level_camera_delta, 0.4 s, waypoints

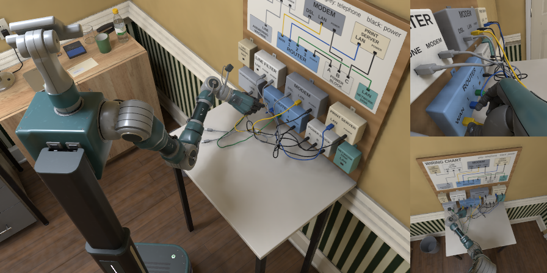R 144 1109 1111, 68 61 40, 55 -7 -83, 12, tips 15 28 124, 15 66 125, 6 43 72, -10 41 65, -22 40 58. Base. Camera 1248, -6 76 65, 100 8 0

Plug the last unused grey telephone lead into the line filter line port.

R460473483483484504493t500506500i501496500m500501503r500500500l500499501 B500500500
